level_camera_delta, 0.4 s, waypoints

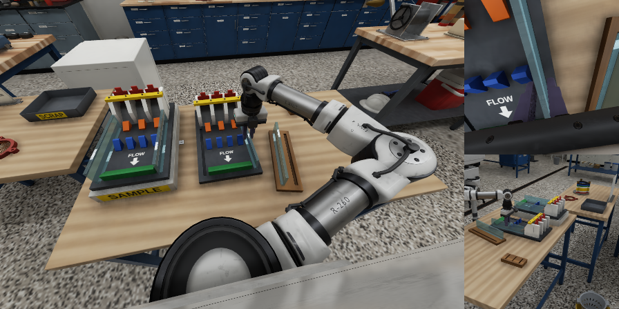R 64 442 450, 0 100 0, 98 0 18, 18. Base. Head -10 52. Camera 509, 0 78 62, 100 0 0

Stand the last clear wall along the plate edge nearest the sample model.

R513423493500507500512 B500500500
